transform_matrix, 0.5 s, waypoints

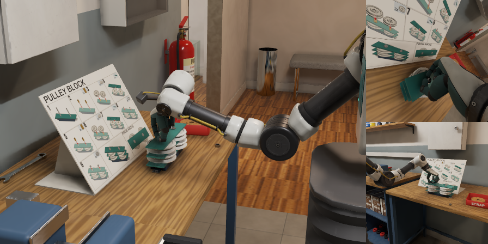R 605 -356 934, 1 0 -100, 63 -78 1, 3, tips 22 35 106, 18 60 109, 6 45 62, -10 43 56, -22 42 51. Base. Camera 161 1001 1485, 25 -91 -33, -96 -26 0
matrix: 0.778 0.628 0.014 0.605 0.628 -0.778 -0.003 -0.356 0.009 0.011 -1.000 0.934; gripper: 0.003; thumb: 0.022 0.035 0.106; index: 0.018 0.060 0.109; middle: 0.006 0.045 0.062; ring: -0.010 0.043 0.056; little: -0.022 0.042 0.051
base: 0.000 0.000 0.000

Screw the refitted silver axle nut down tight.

matrix: 0.812 0.584 0.009 0.602 0.584 -0.812 -0.006 -0.357 0.004 0.010 -1.000 0.934; gripper: 0.000; thumb: 0.023 0.050 0.097; index: 0.022 0.042 0.097; middle: 0.006 0.045 0.063; little: -0.021 0.042 0.051
